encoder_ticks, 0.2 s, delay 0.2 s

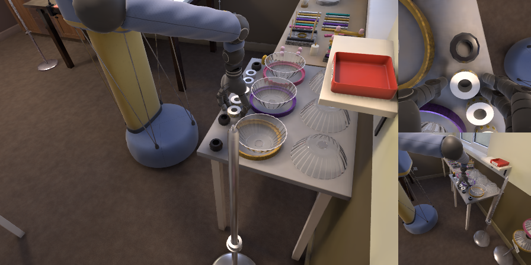R joints 89 38 -114 103 -66 -7 -11, 718 -213 764, 0 0 -100, -97 25 0, 67, tips 0 -46 176, 15 44 177, -15 44 178. Torso joints 723. Base. Camera 1082 -972 1500, -42 56 -71, 85 51 -10
3060,2480,746,3218,1302,1970,1917,67,0,-46,176,15,44,177,-15,44,178,723,0,0,2048

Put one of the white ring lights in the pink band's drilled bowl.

3060,2480,746,3219,1302,1970,1917,55,0,-38,176,15,38,178,-15,36,178,723,0,0,2048
